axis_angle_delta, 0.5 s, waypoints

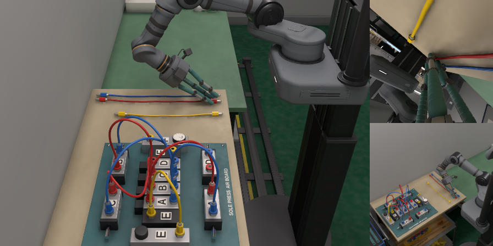R 356 23 21, -79 3 -61, 61 -2 -79, 20. Base. Camera 450 1322 853, 0 -81 -59, -100 -1 1

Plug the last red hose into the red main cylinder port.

position: 0.0 0.2 1.5; rotation: -0.25 -0.76 0.59 0.2; gripper: 0.0
base: 0.0 0.0 0.0
